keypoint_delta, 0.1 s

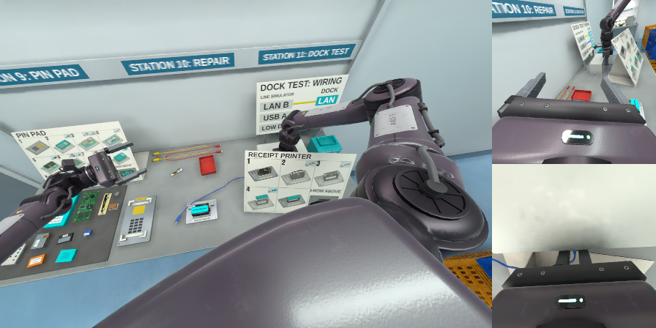R 181 704 469, 0 100 -2, 98 0 20, 15. L -396 476 351, 81 7 59, 55 29 -79, 110. Base. Camera 753, 0 83 56, 100 0 0

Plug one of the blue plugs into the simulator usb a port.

R497500512514501507485501501 L500500500499501501499501501 B500500500
